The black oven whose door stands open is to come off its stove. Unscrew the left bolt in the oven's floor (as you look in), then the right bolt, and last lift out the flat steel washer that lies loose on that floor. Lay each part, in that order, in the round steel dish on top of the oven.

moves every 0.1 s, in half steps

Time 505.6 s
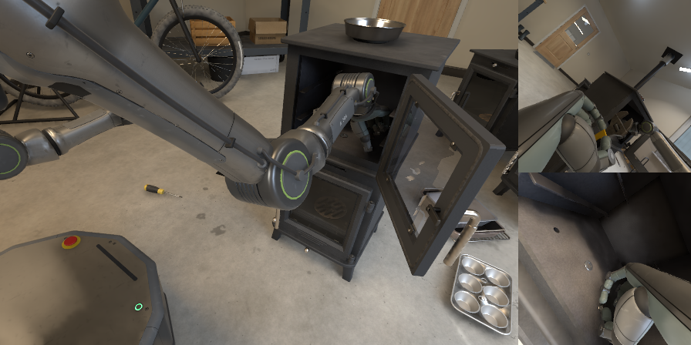C537 R583603423539591489540493591000t516543629i529564631m508553583r488549575l474548567e504562335 L463580439580500440441518421004t521461628i522432630m508447574r488448566l474450560e351590386

Rt495502499i503500500
Rt494500499i504503499
Rt495499499
Rt501496499i499506500
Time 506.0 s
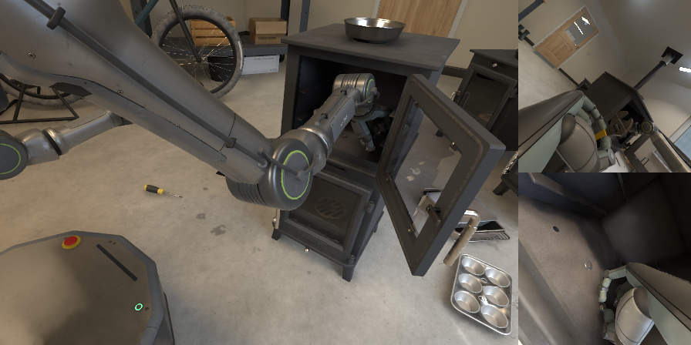C537 R583603422539591489540493591000t510542628i532565629m508553583r488549575l474548567e505562335 L463580440580500440441518421004t521461628i522432630m508447574r488448566l474450560e351590386

Rt507495499i493507501
Rt512496500i490506501
Rt510498500i492502501
Rt506503500i496497500
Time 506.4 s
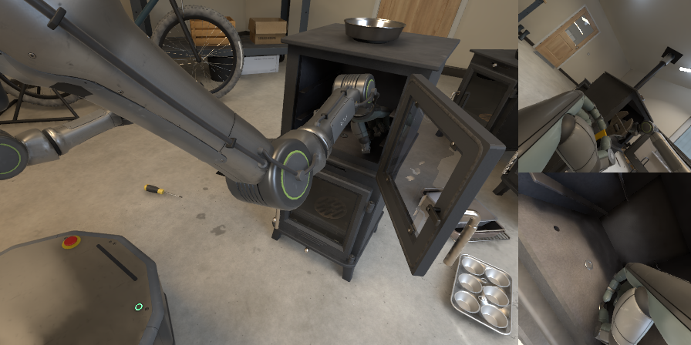C537 R583603422539591489540494591006t522538628i522572631m508553583r488549575l474548567e504562335 L463580440580500440441518421004t521461629i522432630m508447574r488448566l474450560e351590386

Rt502508498i500491498
Rt500511497i501489497
Rt498509497i501491497
hold
Rt497509496i502491495
Rt497510496i503491495
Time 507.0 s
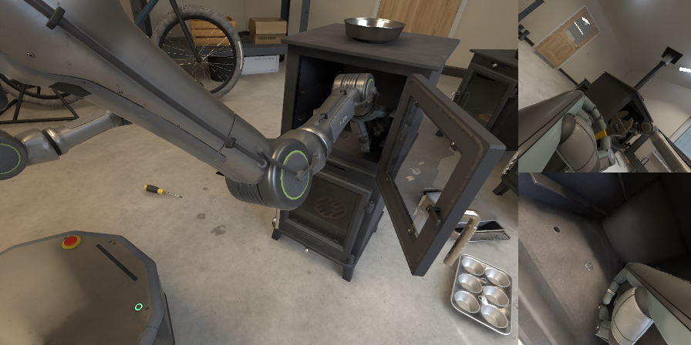C537 R583603422540591489540494591001t522542628i522567631m508553583r488549575l474548567e504562335 L463580439580500440441518421004t521461629i522432630m508447574r488448566l474450560e351590386

Rt497510496
Rt496511496i503490495
Ri502490495
Rt498511496
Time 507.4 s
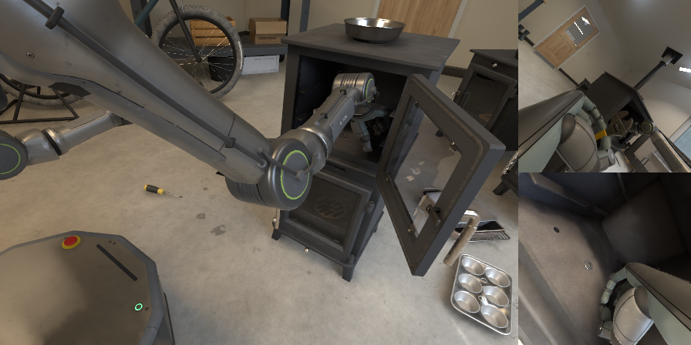C537 R583603422540591489540494591000t517542628i527566631m508553583r488549575l474548567e504562335 L463580439580500440441518421004t521461629i522432630m508447574r488448566l474450560e351590386

Rt499512496i500490496
Rt496503499i503499500
Rt494500499i504501500
Rt494499499i503503500
